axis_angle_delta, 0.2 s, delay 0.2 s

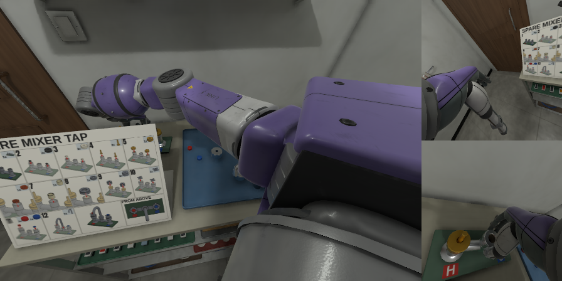R 640 -328 89, 0 0 -100, 2 -100 0, 39, tips 13 19 125, 24 73 125, 6 74 126, -10 40 62. L 402 291 319, 0 0 -100, -100 0 0, 96, tips 15 12 123, 21 -106 124, 4 -106 125, -13 -107 122. Base. Head -60 43. Camera 124 -71 483, 37 -64 -68, -86 -51 0

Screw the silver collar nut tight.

right position: 0.0 0.0 0.0; rotation: -0.01 0.00 1.00 30.4; gripper: 4.8; thumb: 0.1 -0.4 0.0; index: 0.0 0.5 0.0; middle: 0.0 0.4 0.0; ring: 0.0 0.0 0.3
left position: 0.0 0.0 0.0
head: 0.1 0.0
